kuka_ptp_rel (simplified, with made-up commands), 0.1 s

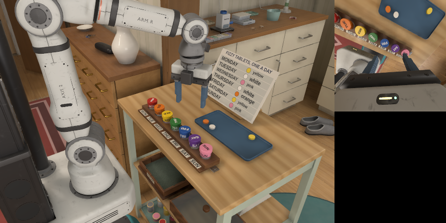R joints 21 -10 116 0 73 -52, 373 -121 182, 0 0 -100, 51 -86 0, 70. Torso joints 319. Base. Camera -87 -713 627, 45 71 -54, 84 -54 -2

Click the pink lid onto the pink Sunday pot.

END
